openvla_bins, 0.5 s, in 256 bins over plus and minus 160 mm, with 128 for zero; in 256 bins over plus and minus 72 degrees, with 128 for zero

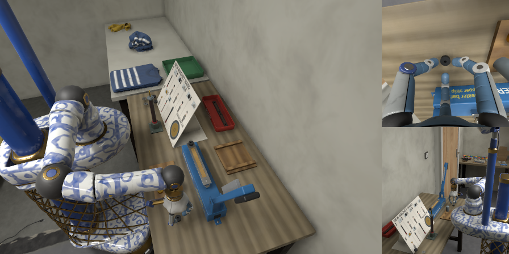R -51 337 864, 2 73 69, 33 -65 68, 32, tips 0 -24 146, 21 12 146, -21 12 146. Base. Camera 1642, -2 -72 -69

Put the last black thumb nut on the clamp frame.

129 141 141 128 128 128 58 128 128 128 128 128 128 128 128 128 128 128 128
